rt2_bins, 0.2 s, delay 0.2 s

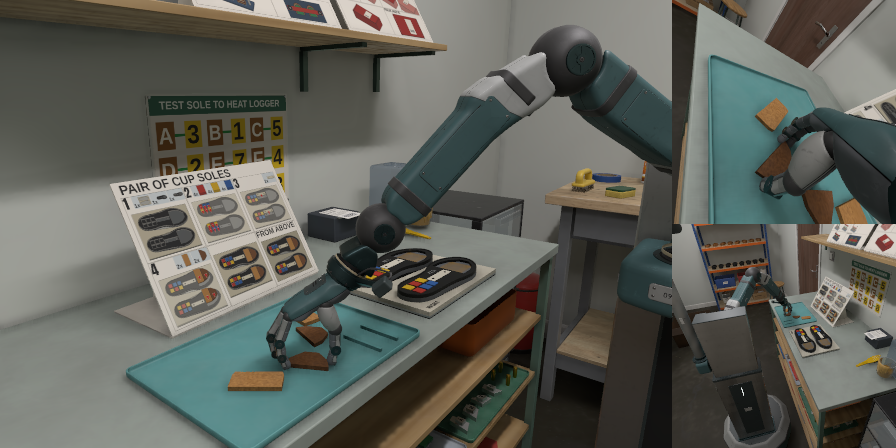R 532 -446 19, 1 0 -100, 70 -71 1, 58, tips 15 10 125, 24 80 125, 6 86 125. Base. Camera 1037 54 422, -73 -64 -25, -66 75 0

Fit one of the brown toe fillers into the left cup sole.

0 122 126 142 128 128 126 141 128 129 127 127 127 128 128 127 128 128 128 128
